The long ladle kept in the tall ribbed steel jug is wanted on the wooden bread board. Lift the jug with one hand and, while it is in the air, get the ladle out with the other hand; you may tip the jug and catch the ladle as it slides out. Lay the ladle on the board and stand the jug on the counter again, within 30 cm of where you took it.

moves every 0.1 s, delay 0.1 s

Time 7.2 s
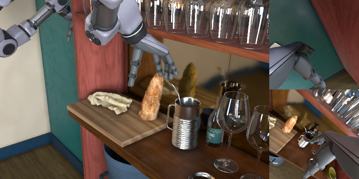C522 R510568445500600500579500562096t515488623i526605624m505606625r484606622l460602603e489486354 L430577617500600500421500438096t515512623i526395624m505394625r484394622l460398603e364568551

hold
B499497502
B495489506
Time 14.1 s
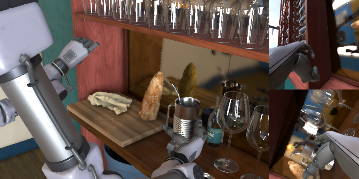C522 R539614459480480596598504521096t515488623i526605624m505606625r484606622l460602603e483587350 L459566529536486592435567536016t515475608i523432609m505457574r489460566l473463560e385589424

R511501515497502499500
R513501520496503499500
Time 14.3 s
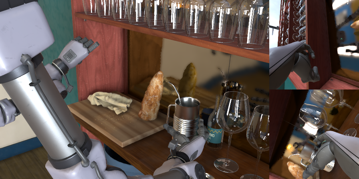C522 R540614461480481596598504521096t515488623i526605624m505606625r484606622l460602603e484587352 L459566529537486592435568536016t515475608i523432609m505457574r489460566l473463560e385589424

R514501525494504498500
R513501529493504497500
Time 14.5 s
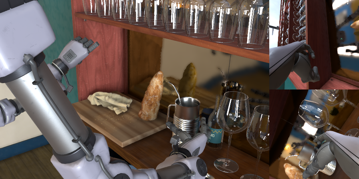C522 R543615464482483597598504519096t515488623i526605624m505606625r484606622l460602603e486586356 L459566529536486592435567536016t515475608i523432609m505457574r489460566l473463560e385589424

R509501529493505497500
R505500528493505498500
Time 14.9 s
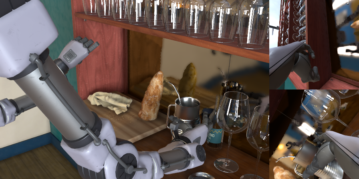C522 R547615477488494599599501512096t515488623i526605624m505606625r484606622l460602603e488583367 L459566529536486592435568536016t515475608i523432609m505457574r489460566l473463560e385589424

R499500514496503499500t500505501i500495501m500495500r500495500l501496502
R499499510497502499500t500508501i499492501m500492500r501492500l501494503
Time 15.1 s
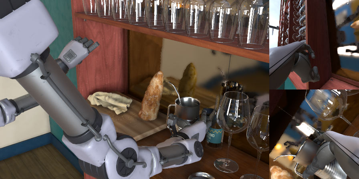C522 R547615481490497600600500510096t515489623i526604625m505605625r484605622l460601604e488582370 L459566529536486592435568536016t515475608i523432609m505457574r489460566l473463560e385589424

Rt500509501i499491500m500490500r501490500l502493503
R500500501t500508500i500502499m500489500r501490500l501494503
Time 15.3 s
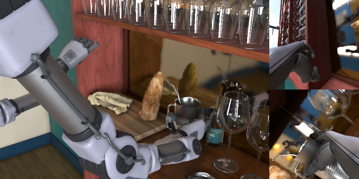C522 R547615483492499600600500508090t515493624i525597627m505600625r485599622l461597606e488581372 L459566529536486592435568536016t515475608i523432609m505457574r489460566l473463560e385589424

Rt500507501m500500501r500498500l500499501
R500500500t500518502i500497501m500499500
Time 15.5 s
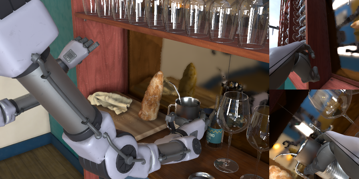C522 R547615483492500600600500508085t515496624i525597626m505595625r485594622l462594607e488581372 L459566529537486592435568536016t515475608i523432609m505457574r489460566l473463560e385589424

Rt501531501i499488503m500495500
Rt501533500i499486503m500490500r500494501
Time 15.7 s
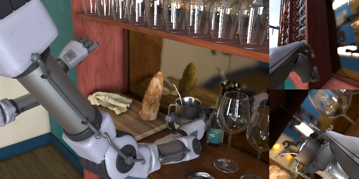C522 R546615483492500600600500508083t515500625i525598626m505597626r485597622l462594607e488581372 L459566529537486592435568536016t515475608i523432609m505457574r489460566l473463560e385589424

R500499500t501533498i499484502m500487499r501493501l500496501
R500496500t501532498i499483502
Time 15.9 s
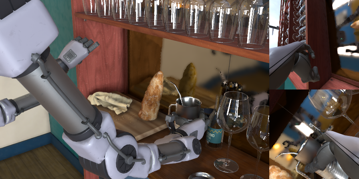C522 R546615483492499600600500508082t515500625i525598627m505597626r485596622l462594607e488581372 L459566529537486592435568536016t515475608i523432609m505457574r489460566l473463560e385589424

R499491501 L501500500500500499500
R495485503501498500500t502534498i499487502m500490500l499500500 L501499500499501499500
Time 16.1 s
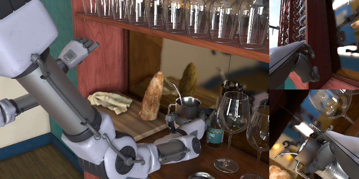C522 R546615482492500600600500508081t515499625i525596627m505596625r485595622l462593608e488581372 L459566529537486592435568536016t515475608i523432609m505457574r489460566l473463560e385589424

R489481505502496499500 L501499500499501499500
R483480506503495498500 L500500500499500499500
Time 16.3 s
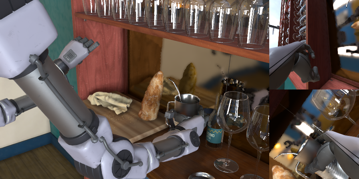C522 R545611483490499599599499510081t515500625i525596627m505596625r485595622l462593608e486582370 L459566529537487592436568536016t515475608i523432609m505457574r489460566l473463560e386589424

R478479508503494498500l500498501 L500501500499500499500
R475481510503493498500 L501501500499501499500
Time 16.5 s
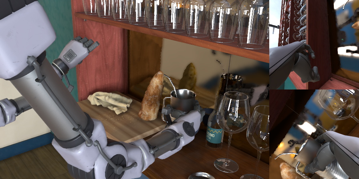C522 R541607484486497599599498514081t515500625i525597627m505596626r485595622l462593607e483584369 L459566529537487592437569535016t515475608i523432609m505457574r489460566l473463560e386589424

R473482512504492498500 L501501501499501499500
R468485514503490498500 L502500501499500498500
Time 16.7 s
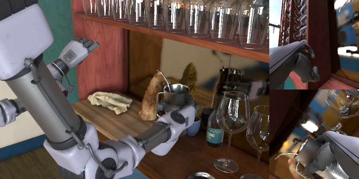C522 R535603486481495598598496519081t515500625i525597627m505596626r485595622l462593608e479585369 L459566529538487592438570535016t515475608i523432609m505457574r489460566l473463560e386589424

R463486517502488498500 L502500500499500498500
R458489522501486499500 L503500501499501498500
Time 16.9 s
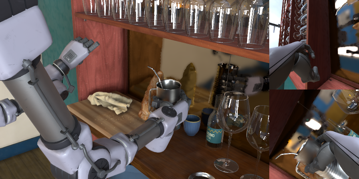C522 R528600489473494596596494527081t515500625i525597627m505596626r485595622l462593608e475586371 L460567529537487592439571535016t515475608i523432609m505457574r489460566l473463560e386589424

R457494525500486499500 L503500501499501499500
R458496527499486499500 L504500501499501499500
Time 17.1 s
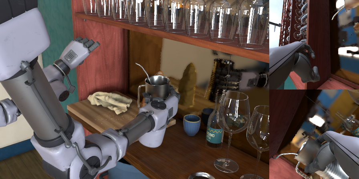C522 R518598494463493593593493536081t515500625i525597627m505596626r485595622l462593608e470586373 L460567529538488592440572535016t515475608i523432609m505457574r489460566l473463560e387589425

R458498529498486499500 L504500500
R461498531499487500500 L504500500499500499500
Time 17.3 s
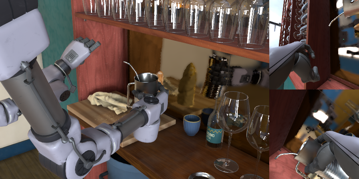C522 R509598499454495589589493546081t515500625i525597627m505596626r485596622l462593608e467585378 L461567529538488592440573534016t515475608i523432609m505457574r489460566l473463560e387589425

R464498534499489500500 L505500500500500499500
R469496539499493500500 L506501499
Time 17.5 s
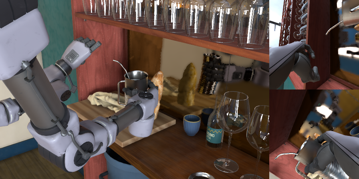C522 R500598506446495584584493554081t515500625i525597627m505596626r485595622l462593608e466583383 L462567529538488592441573534016t515475608i523432609m505457574r489460566l473463560e388588425

R475493543499497500500 L506501499502501500500
R483491543498501500500l499497501 L509503499503501501500
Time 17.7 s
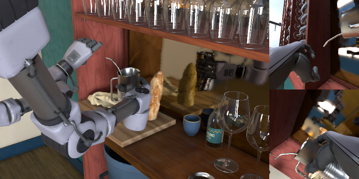C522 R494597514443496582582494557081t515500625i525597627m505596626r485595622l462593608e466580390 L463567528538487592441573535016t515475608i523432609m505457574r489460566l473463560e389588425

R491489540498504499500 L512505501503500502500
R496488532499504498500t503533498l499498501 L515507502503500503500
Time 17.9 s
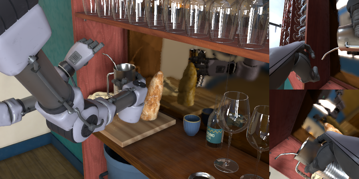C522 R490595523444497583583495556081t515500625i525597627m505596626r485596622l462593608e467575397 L465568528539486591441572537016t515475608i523432609m505457574r489460566l473463560e390588425

R498487523500504497500l499499500 L517509504504500503500
R499489513501503497500l499498501 L516509505503501503500
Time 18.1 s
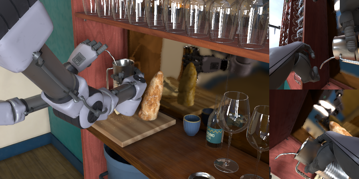C522 R490593528446497584584494554081t515500625i525597627m505596626r485596622l462593608e469569403 L467569529539485591440570538016t515475608i523432609m505457574r489460566l473463560e392587427

R499491506 L512506505502501502500
R500495502501500499500l499499500 L506503503
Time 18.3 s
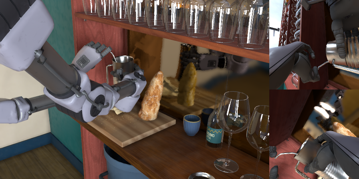C522 R490590531448498585585491552081t516500625i525597627m505596626r485595622l462593608e470567405 L471571530540483590438568540016t515475608i523432609m505457574r489460566l473463560e394586429

Rt501533498l499498501
Ri499486502m500489500l499499500
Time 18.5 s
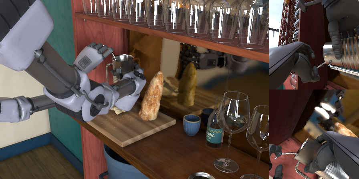C522 R489590531448498585585491552081t516500625i525597627m505596626r485595622l462593608e470566406 L472572530540483590438567540016t515475608i523432609m505457574r489460566l473463560e395585430

R500499500
hold
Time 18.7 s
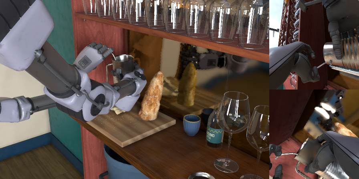C522 R489590531448498585585491552081t515500625i525597627m505596626r485596622l462593607e470566406 L472571530540483590438567540016t515475608i523432609m505457574r489460566l473463560e395585431

hold
Rt503533498i499486501l499499501
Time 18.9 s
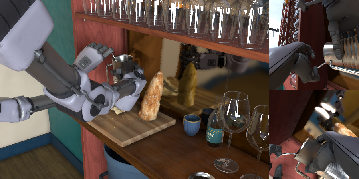C522 R489590531448498585585491552081t514500625i525597627m505596626r485596622l462593607e470566406 L472571530540483590438567540016t515475608i523432609m505457574r489460566l473463560e395585430

Ri499486501l499499501
R500499501i500487502l499498501
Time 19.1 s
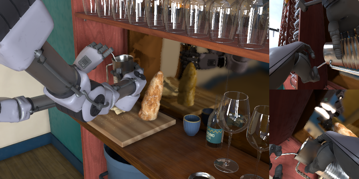C522 R489590531448498585585491552081t515500625i525596627m505596626r485596622l462594607e470566406 L472571530540483590438567540016t515475608i523432609m505457574r489460566l473463560e395585430

Ri500487502l499498500 L501500501
Ri499486502l499497501
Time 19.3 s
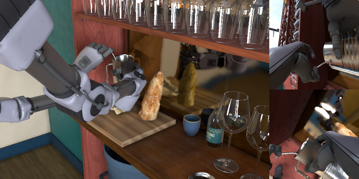C522 R489590531448498585585491552081t515500625i525597627m505596626r485596622l462593607e470566406 L472571530540483590438567540016t515475608i523432609m505457574r489460566l473463560e395585430

Ri499486502l499497501
Ri500486502l499499500
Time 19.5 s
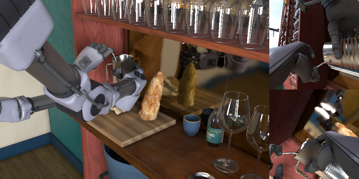C522 R489590531448498585585491552081t516500625i525597627m505596626r485595622l462593608e470566406 L473571531540483590438567540016t515475608i523432609m505457574r489460566l473463560e395585431

Ri500486502l498500500
Ri500486501l498500500 L501499502
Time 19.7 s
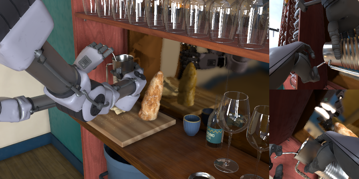C522 R489590531448498585585491552081t516500625i525597627m505596626r485595622l462592608e470566406 L473571531540483590438567540016t515475608i523432609m505457574r489460566l473463560e395585431

Ri500486501l498500500 L502499505
Ri500486502l499497501 L503499509
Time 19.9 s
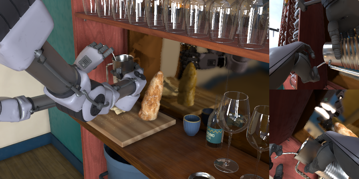C522 R489590531448498585585491552081t516500625i525597626m505596626r485595622l462593607e470566406 L473571531540483590438567540016t515475608i523432609m505457574r489460566l473463560e395585431

Ri500487502l499497501 L505499512499500501500
R500499501t501533498i500486502l499497501 L506499512t500497500i500503500
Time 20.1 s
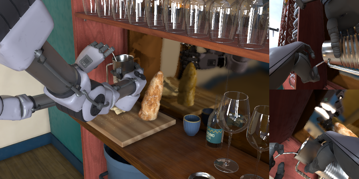C522 R489590531448498585585491552081t516500625i525597626m505596626r485596622l462593608e470566406 L473571532540483590438567540016t515475608i523432609m505457574r489460566l473463560e396584433

Ri500486502l498499500 L506499511t500495500i500505500
Ri500486502l498499500 L504499510499500500500
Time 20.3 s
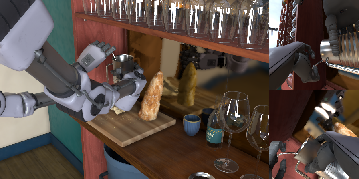C522 R489590531448498585585491552081t515500625i525597627m505596626r485596622l462593608e470566406 L475571535540484590437567540014t515474608i523434610m505457574r489460566l473463560e397583435

Ri500486502l498499500 L503498508i500504500
Ri500486502l499499501 L502499504
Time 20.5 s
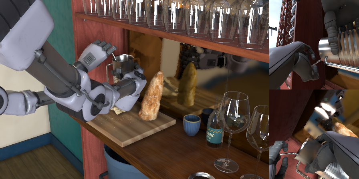C522 R489590531448498585585491552081t515500625i525597627m505596626r485596622l462593607e470566406 L475571537540484590438567540010t515471608i522436610m505457574r489460566l473463560e398582437

Ri500486502l499498501 Lt500498500
Rt503532498i500486502l499498501 Lt500502500i500501500
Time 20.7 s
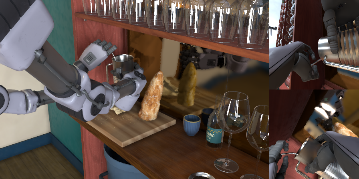C522 R489590531448498585585491552081t514500625i525597627m505596626r485596622l462594607e470566406 L476571538540485590437567539008t516470608i522438610m505457574r489460566l473463560e398582438

Ri500486502l499496501 Lt500499499i500504499m500500498r500500498l500500499
Ri500486502l498497501 L500500501t500499500i500503500m500500501r500499500l500499500
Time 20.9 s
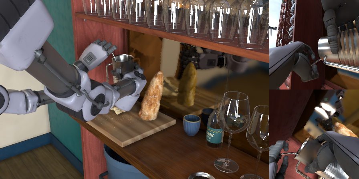C522 R489590531448498585585491552081t515500625i525597627m505596626r485596622l462593607e470566406 L476571538540485590437567539008t516470608i522439609m505457574r489460566l473463560e398581438

Ri500486502l498498500 Lt500495500i500505500m500500501r500500501
Ri500486502l498499500 Li500504501m500500501r500500501
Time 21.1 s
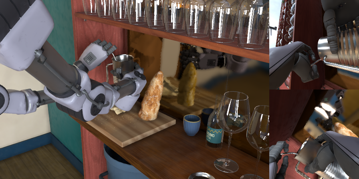C522 R489590531448498585585491552081t515500625i525597627m505596626r485596622l462593608e470566406 L476571538540485590437567539005t516469608i522441609m505457574r489460565l473462559e398581438

Ri500486502l498499500 Lt500496500i500505500
Ri500486502l498499501 Lt500497500i500505500l500501500
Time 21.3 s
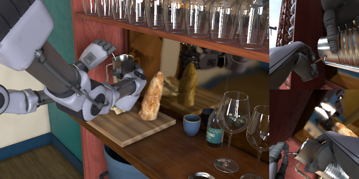C522 R489590531448498585585491552081t515500625i525597627m505596626r485596622l462593607e470566406 L476571538540485590437567539001t516466608i522444610m505457575r489460566l473462560e398581438

Ri500486502l498499501 Lt500497500i500505500
Ri500486502l498498501 Lt500496500
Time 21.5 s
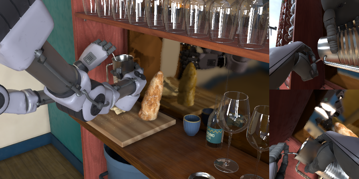C522 R489590531448498585585491552081t515500625i525597627m505596626r485596622l462594607e470566406 L476571538540485590437567539000t516465608i521447610m505457574r489460566l473462560e398581438

Ri500486502l498498500 Lt500499499i500501499
Ri500486502l498496501 Lt501497498i500503497m500500498r500500498l500500499
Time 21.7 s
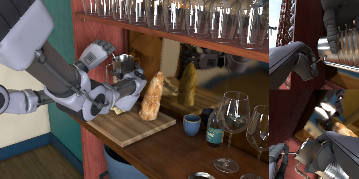C522 R489590531448498585585491552081t515500625i525597627m505596626r485596622l462593607e470566406 L476571538540485590437567539000t516464609i521448611m505457574r489460566l473463560e398581438

Ri500486502l498497501 Lt501495496i500506495m500500497r500500497l500500497
Ri500487501m500489499l498499500 Lm500500497r500500497
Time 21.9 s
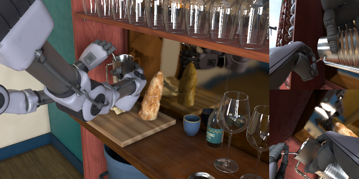C522 R489590531448498585585490552081t515500624i525596627m505596626r485595622l462592608e470566406 L476571538540485590437567539000t516464608i521448609m505456573r489460565l473463559e398581438

Rt502534498i500487501l498500500 Lt501494497i500507496m500500497r500500497l500500497
Ri500487501l498500500 Lm500500497r500500497l500500498
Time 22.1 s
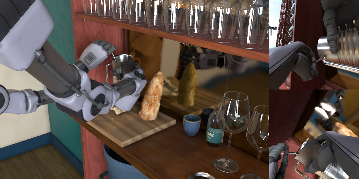C522 R489590531448498585585490552081t515500624i525596627m505596626r485595622l462592608e470566406 L476571538540485590438567539000t516464608i521448609m505456571r489460563l473463557e398581438

Ri500488502l498500500 L500500500i500506497m500500497r500500497l500500498
Ri500487502l498497501 Lm500500497r500500497l500500498
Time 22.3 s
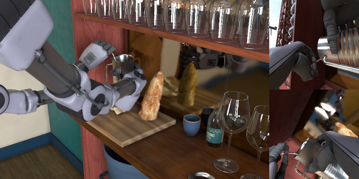C522 R489590531448498585585490552081t515500624i525596626m505596626r485595622l462593608e470566406 L476571538540485590438568539000t516464608i521449609m505456570r489460562l473463556e398581438

Rt502533499i500487502l498497501
R500500499i500487502l498497501 L499497498500502500500m500500497r500499497l500499498
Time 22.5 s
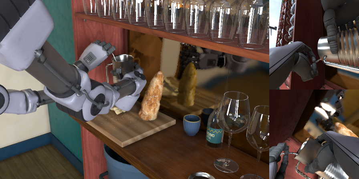C522 R489590531448498585585490552081t515500624i525597627m505596626r485595622l462593607e470566406 L476571538540485590438568539000t516464608i521449609m505456568r489460560l473463555e398581438

R497502497501499499500i500487502l498497501 L498492493501504500500
R494504493502497498500i500487502l498497501 L495486487502506500500t501493497m500500497l500499498
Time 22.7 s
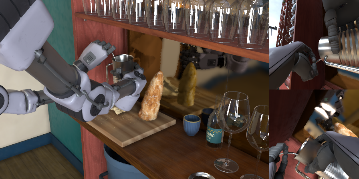C522 R489590531448498585585490552081t515500625i525597627m505596626r485595622l462593608e470566406 L476570537542485590438568540000t516464608i521449609m505456566r488459558l473462553e398582438

R491506490502496497500i500487502l498497501 L492480481503508499500r500499499
R489507488503495496500i500487502l498498501 L490474477503510499500
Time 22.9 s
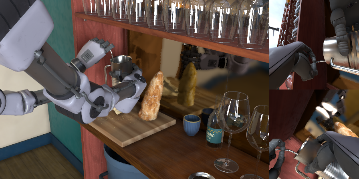C522 R488591529445498584583488554081t515500625i525597627m505596626r485595622l462593608e470567405 L475567534546483587440567544000t515463607i521449609m505456564r488459557l473462552e396583437

R487509486503494496500i500487502l497498501 L490469473503512499500i500506497m500499499r500499499l500499499
R488508484504494497500i500487501l497498500 L491464472503513500500
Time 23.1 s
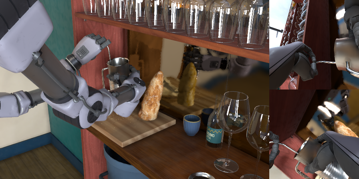C522 R485593527442498582581484557081t515500625i525597627m505596626r485595622l462593608e469569403 L473561529552481583444566550000t515462607i521449609m505456564r488458556l473462552e393585435

R489507483504494497500t503533498i500487501l497498500 L493463472503513501500
R492506484504494497500i500487502l497499500 L494462475503512502500
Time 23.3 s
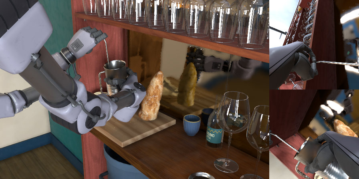C522 R482595523439497579578481560081t515500625i525596627m505596626r485595622l462592608e468571401 L471553522560480578449565556000t515463608i521449610m505455563r488458556l472461551e389586433

R495504486504495497500i500487502l497500500 L496460479502511503500
R498502487503496496500i500487502l497499500 L497459482501510504500
